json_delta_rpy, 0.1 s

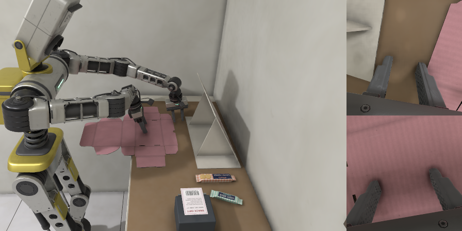R 430 178 26, 35 1 -94, 3 -100 0, 70. L 611 249 25, 16 0 -99, -99 -3 -16, 33. Base. Camera 432 -978 808, 10 85 -52, 99 -9 6

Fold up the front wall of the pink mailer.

{"right": {"grip": 0.64}, "left": {"position": {"x": -2.3, "y": 0.1, "z": 0.3}, "grip": 0.31}}
